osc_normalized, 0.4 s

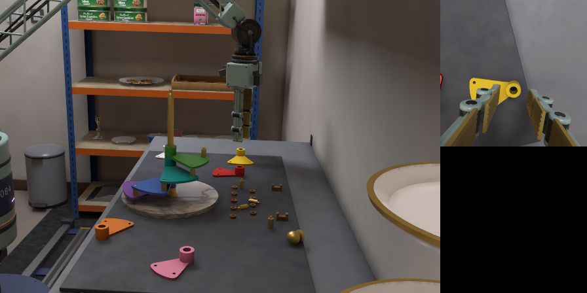R 875 205 875, 0 0 -100, 39 92 0, 49. Base. Camera 853 -1413 1293, -3 96 -28, 100 4 3

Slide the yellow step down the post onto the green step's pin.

[0.002, 0.001, -0.159, 0.000, 0.000, 0.000, 0.44, 0.000, 0.000, 0.000]
